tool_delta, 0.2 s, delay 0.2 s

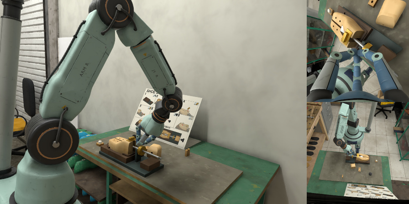R -36 343 859, -44 82 37, 62 58 -53, 0, tips 0 -9 146, 4 4 146, -9 2 145. Base. Camera 465, 1 20 98, 100 -5 0

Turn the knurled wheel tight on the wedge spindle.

R499507509500500500500t500502498i499498499m504501499 B500500500
